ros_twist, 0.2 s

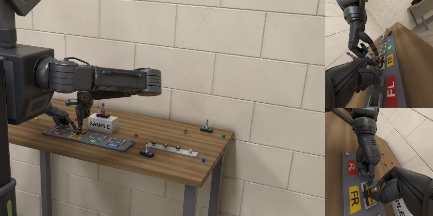R 402 -59 916, 0 0 -100, 74 67 0, 7, tips 13 26 105, 13 54 106, 5 38 59, -8 34 52, -18 34 47. L 390 16 876, 9 -20 -97, -42 88 -22, 0, tips 27 -65 79, 24 -92 102, 5 -34 54, -9 -32 49, -19 -31 46. Base. Camera -1047 -973 1567, 89 33 -31, 37 -93 5

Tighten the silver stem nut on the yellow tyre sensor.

right_twist: {linear: {x: 0.000, y: 0.000, z: 0.000}, angular: {x: 0.00, y: 0.00, z: 0.00}}
right_gripper: {position: 0.007}
right_thumb: {thumb_x: -0.037, thumb_y: 0.012, thumb_z: 0.002}
right_index: {index_x: 0.043, index_y: -0.010, index_z: -0.001}
right_middle: {middle_x: 0.000, middle_y: 0.000, middle_z: 0.000}
right_ring: {ring_x: 0.000, ring_y: 0.000, ring_z: 0.000}
right_little: {little_x: 0.000, little_y: 0.000, little_z: 0.000}
left_twist: {linear: {x: 0.000, y: 0.000, z: 0.000}, angular: {x: 0.00, y: 0.00, z: 0.00}}
left_gripper: {position: 0.000}
left_thumb: {thumb_x: 0.000, thumb_y: 0.000, thumb_z: 0.000}
left_index: {index_x: 0.000, index_y: 0.000, index_z: 0.000}
left_middle: {middle_x: 0.000, middle_y: 0.000, middle_z: 0.000}
left_ring: {ring_x: 0.000, ring_y: 0.000, ring_z: 0.000}
left_little: {little_x: 0.000, little_y: 0.000, little_z: 0.000}
cmd_vel: {linear: {x: 0.000, y: 0.000}, angular: {z: 0.00}}
